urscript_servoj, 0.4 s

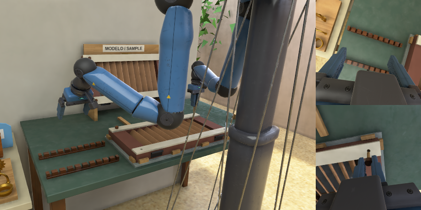R joints 24 12 93 0 -105 -16, 471 -387 115, 0 0 -100, -13 -99 0, 16. L joints 38 -7 128 19 -94 -32, 419 391 216, 52 0 -85, 0 -100 0, 94. Torso joints 810. Base. Camera -503 769 558, 72 -63 -30, -65 -76 5
servoj([0.4131, 0.2063, 1.6185, 0.0029, -1.8264, -0.2819]) # right
rq_move(210) # right
servoj([0.6655, -0.1289, 2.2292, 0.3276, -1.6444, -0.5622]) # left
rq_move(0) # left
set_torso([0.810])
set_base([0.000, 0.000, 0.0000])

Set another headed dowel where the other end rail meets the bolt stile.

servoj([0.4150, 0.2030, 1.5934, 0.0025, -1.7980, -0.2843]) # right
rq_move(254) # right
set_base([0.000, 0.000, 0.0004])
